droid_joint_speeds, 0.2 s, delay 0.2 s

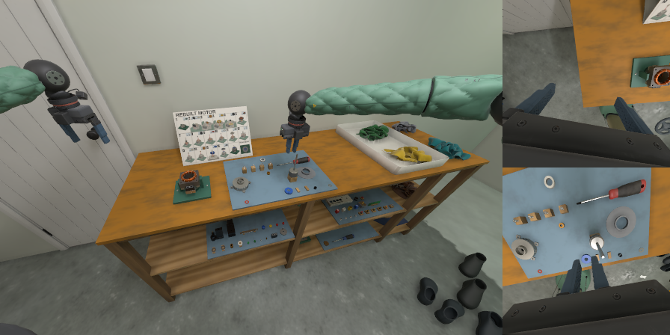R joints 107 36 -111 100 -79 77 -138, 799 -123 1048, 0 0 -100, 32 -95 0, 20. L joints 130 82 -121 102 97 -97 19, 656 651 1149, 0 0 -100, 0 -100 0, 110. Torso joints 691. Camera 148 10 1461, 78 6 -63, 7 -100 0

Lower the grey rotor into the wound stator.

[-0.01, 0.02, 0.01, 0.00, 0.01, -0.01, -0.02, 0.82, 0.00, 0.00, 0.00, 0.00, 0.00, 0.00, 0.00, 0.00, 0.000]
